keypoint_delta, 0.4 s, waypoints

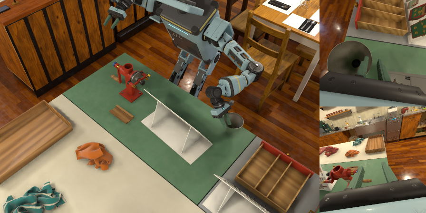R -323 1137 1638, -50 40 -77, -84 0 55, 51. L 382 1380 1033, 42 78 -47, -74 -1 -67, 26. Base. Camera 1501, 0 76 65, 100 0 0

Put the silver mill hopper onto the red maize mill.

R500500500 L500514500500501501500501501 B500500500
